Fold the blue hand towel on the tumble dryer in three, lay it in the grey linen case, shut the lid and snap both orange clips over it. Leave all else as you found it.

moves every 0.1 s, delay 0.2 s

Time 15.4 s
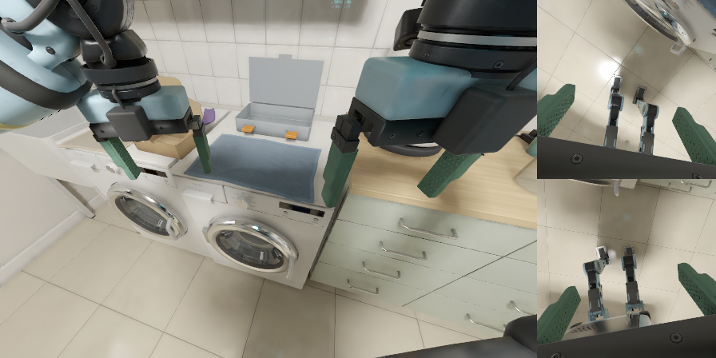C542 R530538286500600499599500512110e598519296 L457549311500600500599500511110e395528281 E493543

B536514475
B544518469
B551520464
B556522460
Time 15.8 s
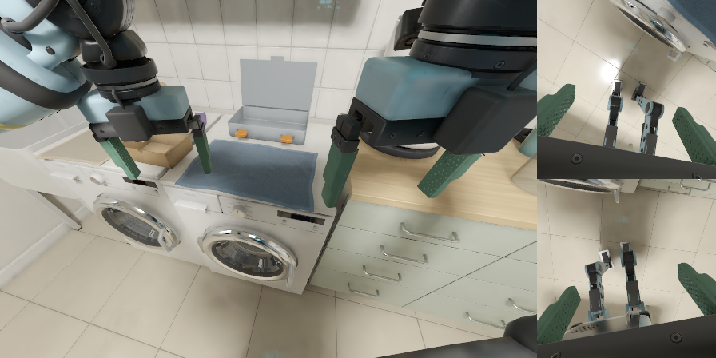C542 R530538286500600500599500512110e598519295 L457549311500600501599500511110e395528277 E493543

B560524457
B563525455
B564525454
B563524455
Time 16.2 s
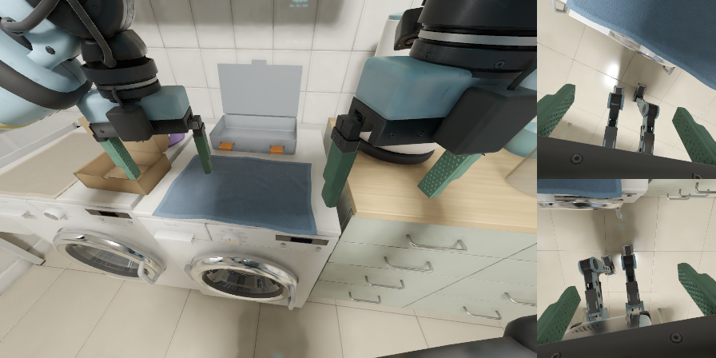C542 R530538286500600499599500512110e598519294 L457549311500600501599500511110e396528276 E493543

B561523457
B557522460
B551520463
B544517468
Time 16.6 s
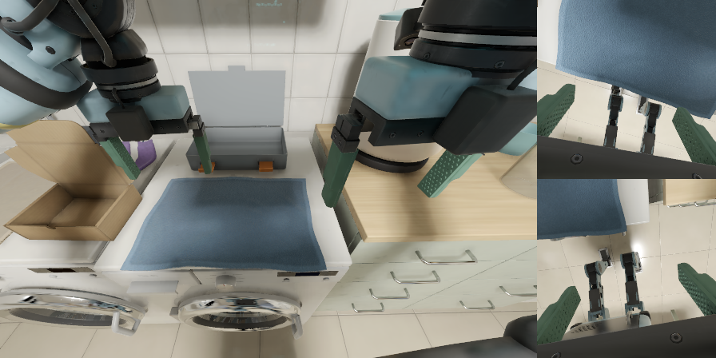C543 R530538286500600499599500512110e598518294 L457549311500600500599500511110e396528276 E493543

B536514474
B526511481
B517508488
B507503494
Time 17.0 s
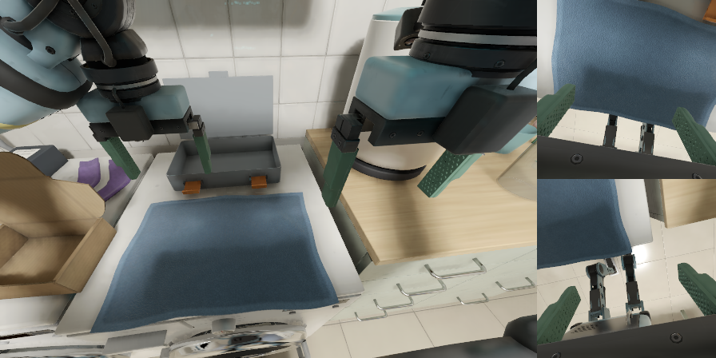C543 R530538286500600499599500512110e598518294 L457549311500600500599500511110e395528278 E493543

hold
hold
hold
hold
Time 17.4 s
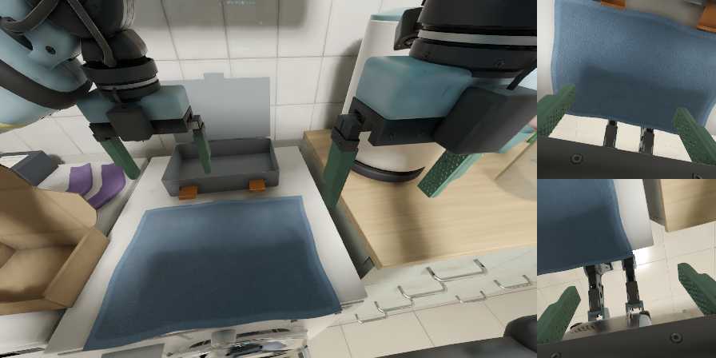C542 R530538286500600499599500512110e598518296 L457549311500600500599500511110e395528281 E493543

hold
hold
hold
R498507511501500500494e505498497 L500500498
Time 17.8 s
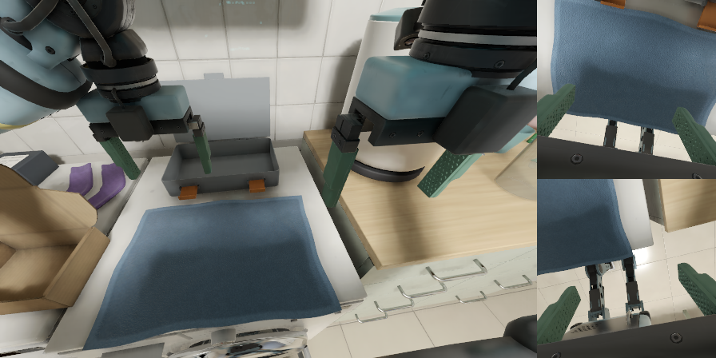C543 R530538286500600499599500512110e598518295 L457549311500600500599500511110e395528280 E493543

R495515525501500500485e508495494 L500500496e496494498
R493521536502500500500e508494494 L501500494e495491495
R492525542503500501490e506493494 L501500492e495491496
R492527546503500501500e503493496 L501500492e495493495
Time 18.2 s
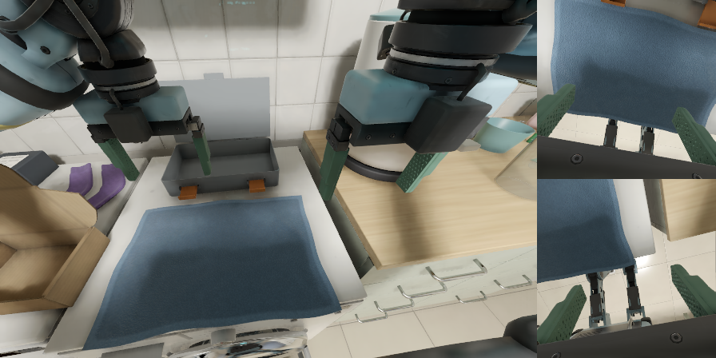C542 R529541291501600500599499512096e599517294 L457549310500600500599500511110e395527280 E493543

R492527548503500501491e497501502 L501500492e496492495
R491528548504501501500e492511508 L502500492e497492496
R491529547504501501489e489516511 L504502491500500500495e498492496
R491530547504500501500e488516511 L511505489e501489497
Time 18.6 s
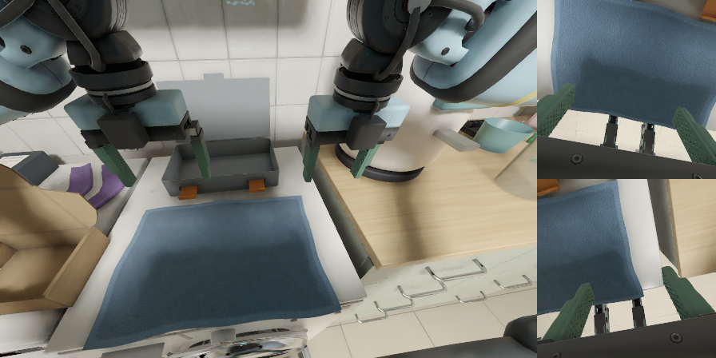C542 R526554312500600504599500511077e600516294 L458549306500600501599500511110e393524278 E493543

R492531544504500500491 L519509487500500500491e507486500
R493530538504500500500 L531514485e515481503
R493527531503500501496 L540519484499500500490e524487510
R495522520503500501500 L546521485e532495516
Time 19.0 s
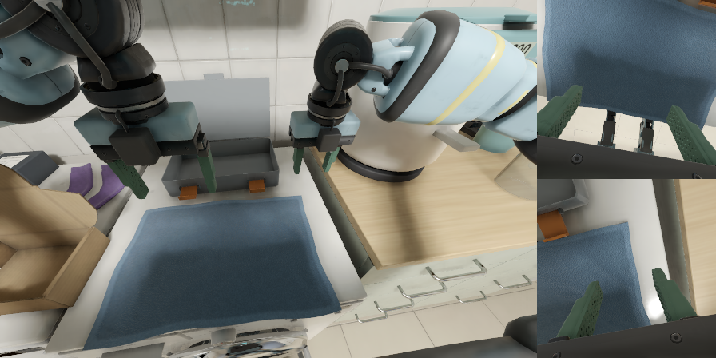C542 R523567331500600509599499511057e595522298 L464552301500600501599500511096e393519277 E493543

R497516510 L548522486500500500490
R498512501502500500500 L547522487
R499508496502500501496 L547523488500500499490
R500507494 L547523489
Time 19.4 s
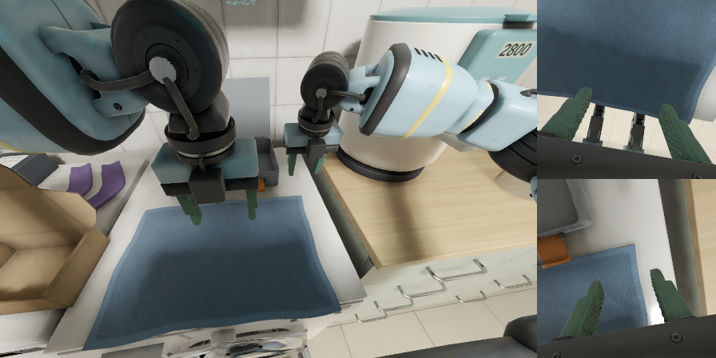C543 R521575338499599512599500511053e592527300 L481559296499600500599501511076e406516283 E493543

R500506493 L548523489500500499490
R500506492 L548522489e546506509
R500506493501500500496 L547522489500500500491e548506506
R500506493 L545521489e546506503
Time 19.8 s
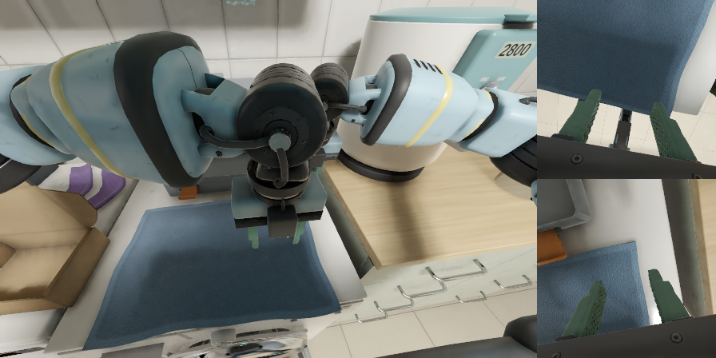C542 R521578335498599514599500511049e593529300 L504571290500600500599500511056e424519289 E493543

R500505493 L541520490500500499497
R500504495 L531514493
R500503497 L520509495
L510504498
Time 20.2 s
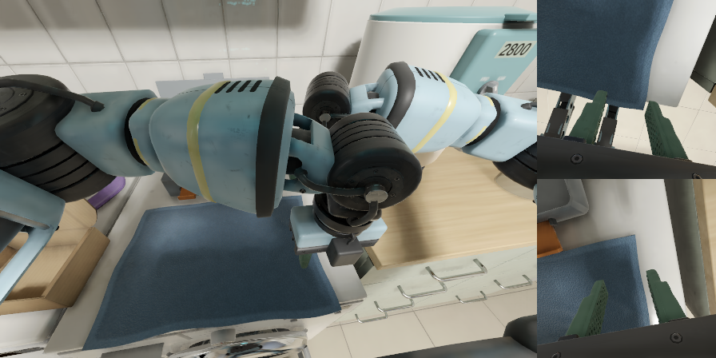C542 R521580332498599515599500511045e595530300 L522579285500600500599500511044e444522291 E493543

hold
L500500500
hold
R500501500 L500502500
R500510502 L500511500
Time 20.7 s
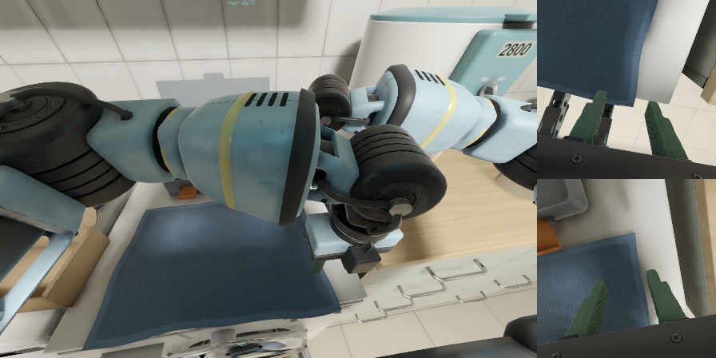C542 R521581332498599515599500511045e595530300 L526581285500600500599500511044e449523290 E493543

R500522504500501500500 L500521501
R500533506 L501531501500501500500
R500538506 L502537501
R500536505 L501536501
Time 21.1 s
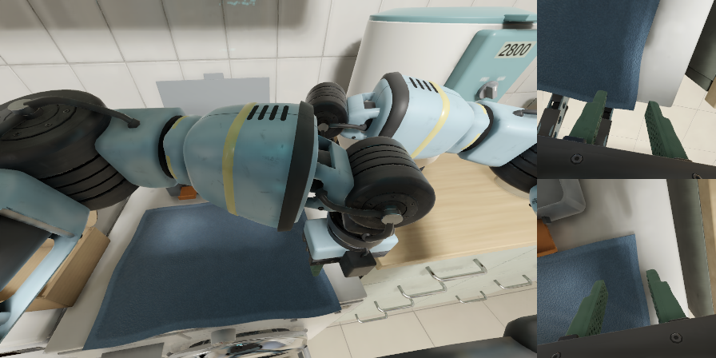C542 R521585333498599515599500511045e595532300 L526585285500600500599500511044e449526291 E493543

R500531504 L501531501
R499523503 L501524501
R500517501e500504500 L500517500
R500509500 L500509500500500500500
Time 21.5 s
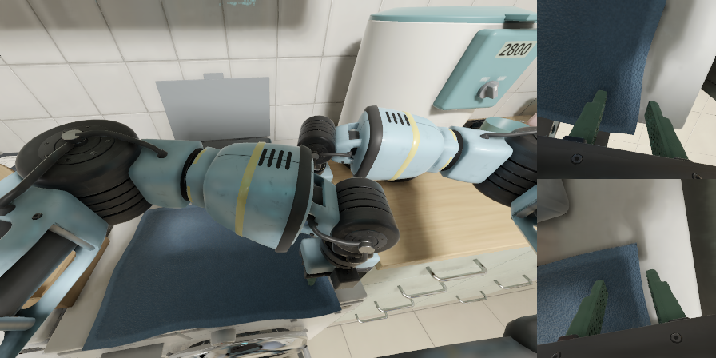C542 R521600335498599515599500511045e594540301 L527600285500600500599500510044e451534292 E493543

hold
hold
hold
R501503500500500500497 L500505500500500499497
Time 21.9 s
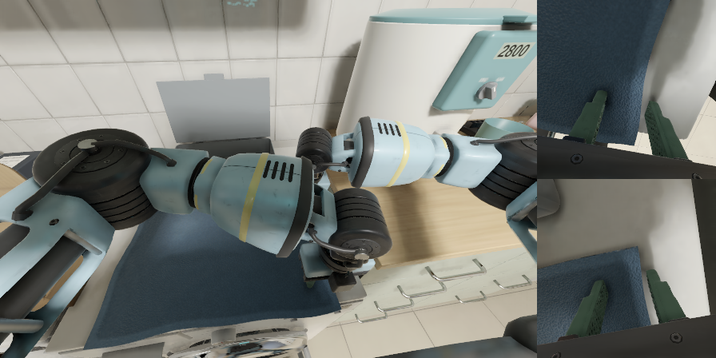C542 R521605335498599515599500511045e594542301 L527604286499600501599500510044e452536292 E493543

R502505500500500500484 L501503500500500499484
R504505500 L504503501
R508505501500500499490 L507503501500500499490
R510505501500500499490 L509503501500500499490
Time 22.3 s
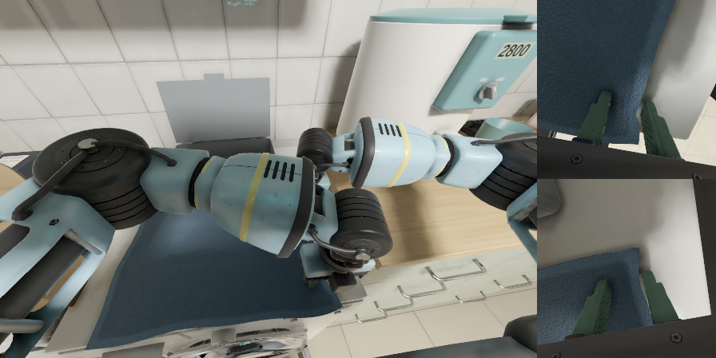C542 R521605335497599515599501511030e595542301 L527604286499600501599501510028e452535292 E493543

R510505501499500499490 L509503501500500499491
R510505501499500498490 L509503502500500499491
R509505502500501498495 L508503502499500499495e503509500
R507506501500501499495 L505503501499500499495
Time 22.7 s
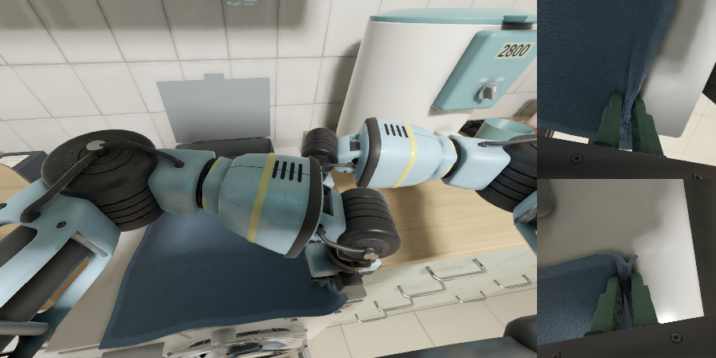C542 R523605335497599515599501511010e597542300 L529603286499600501599501510011e454536292 E493543

hold
hold
hold
R499487500 L497486500
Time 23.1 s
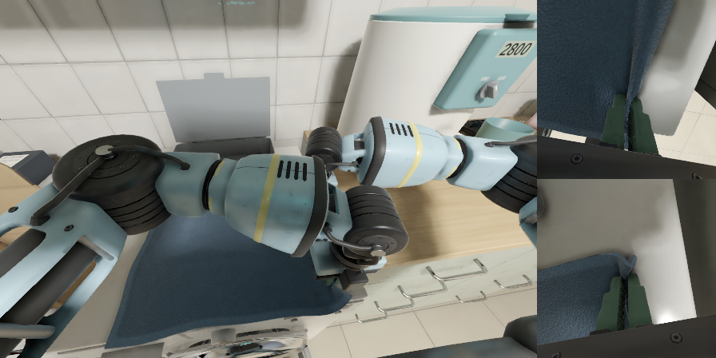C542 R525604335497599515599501510006e598542299 L531603286500600500599500510006e456537291 E493543

R495468499 L492468499500500500500
R485459498 L484461499
R476464496 L476465497
R469470496 L469471497
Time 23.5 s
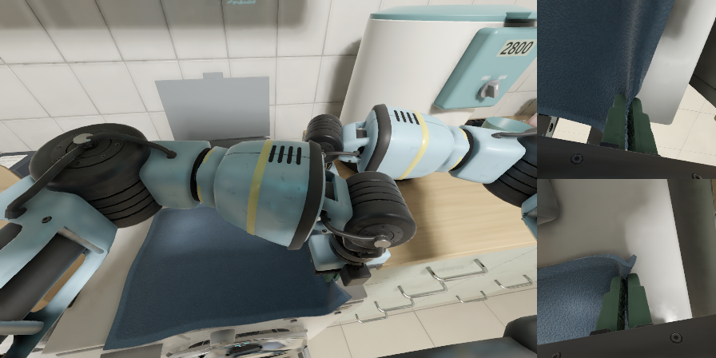C543 R523596335498599515600500510006e597539299 L529594285500600500599500511005e453534291 E493543

R464476496e468485509 L464476497500500500490
R459483496e462486509 L459482496
R456488495500499500500 L457489495
R455497495 L456497494
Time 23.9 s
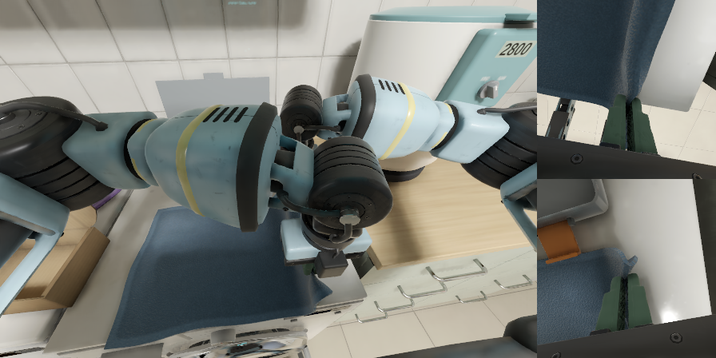C543 R509584333499599515600500510006e586532303 L515583284501600501599499511004e441527292 E493543

R456503495 L456503495
R459511495 L458511496e459505493
R462517496 L461517496e463507492
R467523497 L468523496
